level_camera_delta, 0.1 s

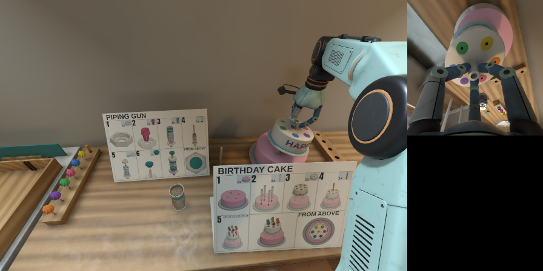R 354 388 494, 1 100 1, 84 -1 55, 15, tips 0 -17 146, 13 7 145, -13 6 146. Base. Head -6 42. Camera 1445, 0 67 74, 100 0 0

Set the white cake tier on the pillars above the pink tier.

R511505513501501499485t500511494i494493496m505493496
